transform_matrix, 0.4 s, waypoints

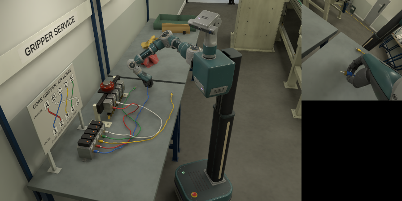R 290 -486 51, -5 -6 -100, -85 52 1, 9, tips 15 33 124, 25 56 126, 7 58 125, -10 43 56, -22 41 51. Base. Camera 726 1212 1164, -21 -79 -58, -96 28 -4
matrix: -0.522 -0.852 -0.045 0.290 -0.850 0.524 -0.055 -0.486 0.071 0.009 -0.997 0.051; gripper: 0.009; thumb: 0.015 0.033 0.124; index: 0.025 0.056 0.126; middle: 0.007 0.058 0.125; ring: -0.010 0.043 0.056; little: -0.022 0.041 0.051
base: 0.000 0.000 0.000

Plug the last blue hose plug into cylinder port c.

matrix: -0.119 -0.993 -0.017 0.337 -0.991 0.120 -0.066 -0.429 0.067 0.009 -0.998 0.079; gripper: 0.000; thumb: 0.017 0.051 0.118; index: 0.022 0.045 0.122; middle: 0.006 0.052 0.122; ring: -0.010 0.043 0.055; little: -0.022 0.042 0.051
